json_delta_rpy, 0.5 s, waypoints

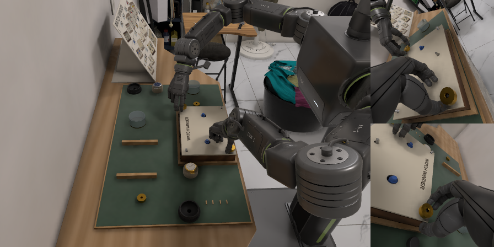R 499 -143 887, 0 0 -100, 34 94 0, 33, tips 13 16 104, 21 61 105, 5 62 105, -9 34 56, -18 33 50. L 377 58 886, 0 0 -100, -34 94 0, 37, tips 12 -13 105, 20 -62 105, 5 -62 105, -8 -34 55, -18 -32 50. Base. Camera 552 684 1539, -6 -74 -67, -100 6 3

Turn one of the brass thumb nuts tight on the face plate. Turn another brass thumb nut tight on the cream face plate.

{"right": {"position": {"x": -6.6, "y": 42.0, "z": 0.5}, "rotation": {"roll": 0.1, "pitch": 0.1, "yaw": -0.4}, "grip": 0.42, "thumb": {"thumb_x": -0.2, "thumb_y": 0.1, "thumb_z": 0.0}, "index": {"index_x": 0.3, "index_y": -0.4, "index_z": -0.2}, "middle": {"middle_x": 0.0, "middle_y": 0.1, "middle_z": 0.0}, "ring": {"ring_x": 0.0, "ring_y": 0.0, "ring_z": -0.3}, "little": {"little_x": 0.2, "little_y": -0.1, "little_z": 0.0}}, "left": {"position": {"x": -22.3, "y": -24.9, "z": 0.3}, "rotation": {"roll": 0.2, "pitch": 0.1, "yaw": 0.4}, "grip": 0.40, "thumb": {"thumb_x": 1.3, "thumb_y": -5.3, "thumb_z": -0.3}, "index": {"index_x": 0.0, "index_y": -0.2, "index_z": 0.0}, "middle": {"middle_x": 0.0, "middle_y": -0.2, "middle_z": 0.0}, "ring": {"ring_x": 0.0, "ring_y": 0.1, "ring_z": -0.1}, "little": {"little_x": 0.2, "little_y": 0.0, "little_z": 0.0}}, "base": {"forward": -0.1, "left": 0.0, "turn_left": 0.0}}
